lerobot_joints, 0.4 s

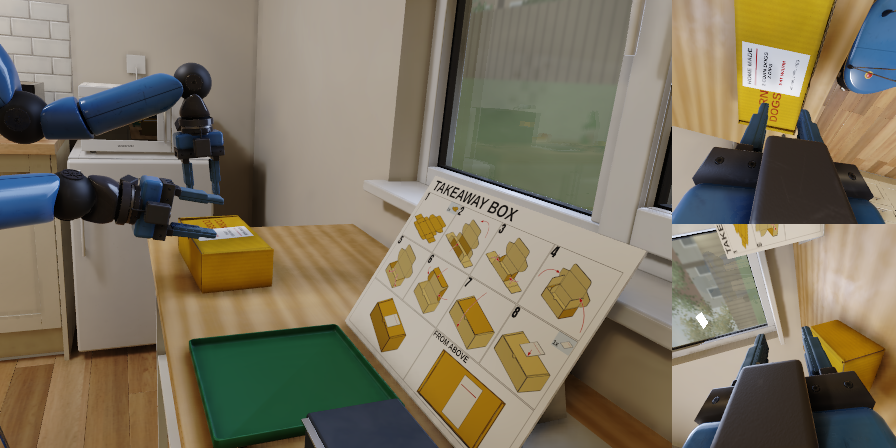R joints -26 -15 104 109 31 -16, 528 -119 172, 98 -7 -19, -19 2 -98, 50. L joints -11 24 88 0 -106 -83, 580 115 167, 10 -1 -100, -99 8 -10, 43. Torso joints 757. Base. Camera 259 -1004 417, 49 83 -26, 87 -49 7
{"right_j1.pos": -26.0, "right_j2.pos": -15.4, "right_j3.pos": 103.8, "right_j4.pos": 109.2, "right_j5.pos": 31.3, "right_j6.pos": -15.6, "right_grip.pos": 53, "left_j1.pos": -11.5, "left_j2.pos": 23.8, "left_j3.pos": 88.2, "left_j4.pos": -0.4, "left_j5.pos": -106.4, "left_j6.pos": -83.2, "left_grip.pos": 46, "t1.pos": 756.9, "forward.pos": 0.0, "left.pos": 0.0, "turn_left.pos": 0.0}

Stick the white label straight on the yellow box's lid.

{"right_j1.pos": -26.0, "right_j2.pos": -15.4, "right_j3.pos": 103.8, "right_j4.pos": 109.2, "right_j5.pos": 31.3, "right_j6.pos": -15.5, "right_grip.pos": 53, "left_j1.pos": -2.4, "left_j2.pos": 18.5, "left_j3.pos": 99.5, "left_j4.pos": 0.5, "left_j5.pos": -102.5, "left_j6.pos": -92.0, "left_grip.pos": 53, "t1.pos": 757.0, "forward.pos": 0.0, "left.pos": 0.2, "turn_left.pos": 0.0}
